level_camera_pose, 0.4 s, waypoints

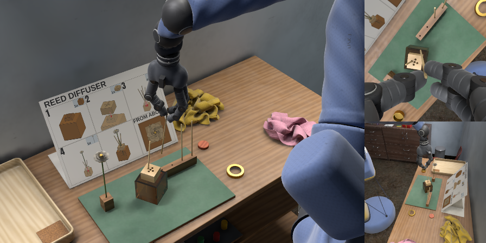R -48 928 1162, -5 100 6, 94 6 -33, 0, tips 0 -10 175, 15 8 177, -15 18 178. Base. Camera 1263, 0 64 77, 100 0 0
R488732541495600506594506467000t500500500i500500500m500500500 B500500500

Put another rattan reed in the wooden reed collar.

R486734532492599507594510467000t500502499i500497498
